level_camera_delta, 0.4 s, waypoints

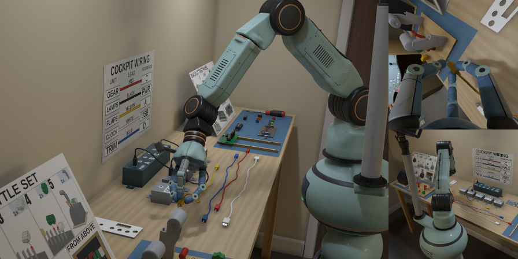R 9 525 1145, -13 74 -66, 24 67 71, 17, tips 0 -24 147, 13 5 145, -12 4 145. Base. Camera 636, 2 29 96, 100 -7 0

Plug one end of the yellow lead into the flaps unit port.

R520440570526504481485i490500496m510499495 B499500500
